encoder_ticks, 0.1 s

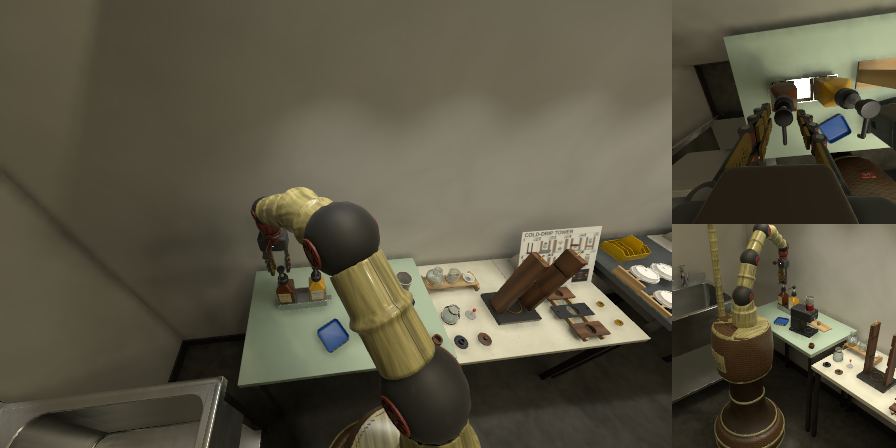R joints -30 31 14 78 0 57 33, 618 345 1028, 0 0 -100, -5 -100 0, 42. Torso joints 248. Base. Camera 62 189 1745, 73 -7 -68, -9 -100 0
1704,2404,2202,2936,2051,2692,2424,42,248,0,0,2048

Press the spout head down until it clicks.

1704,2404,2202,2936,2051,2692,2424,50,248,0,0,2048
